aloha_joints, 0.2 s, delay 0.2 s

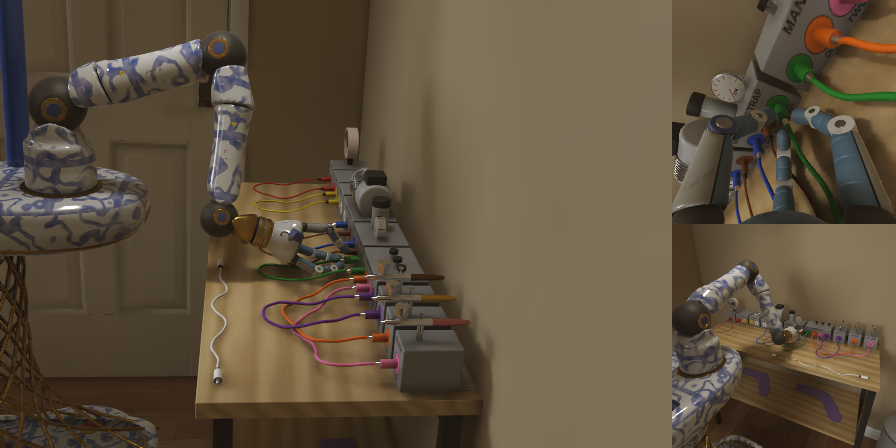R joints -3 65 -29 120 -18 -80 -152, 630 -124 36, 95 1 -32, -32 1 -95, 22, tips 0 -20 146, 16 9 146, -16 9 145. Torso joints 531. Base. Camera 421 -1585 660, 13 93 -35, 99 -11 6
[-0.057, 1.133, -0.504, 2.087, -0.305, -1.395, -2.661, 0.15, 0.000, -0.020, 0.146, 0.016, 0.009, 0.146, -0.016, 0.009, 0.145, 0.531, 0.000, 0.000, 0.000]

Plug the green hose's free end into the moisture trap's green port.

[-0.056, 1.138, -0.502, 2.086, -0.304, -1.398, -2.663, 0.11, 0.000, -0.015, 0.146, 0.014, 0.008, 0.146, -0.014, 0.008, 0.147, 0.531, 0.000, 0.000, 0.000]
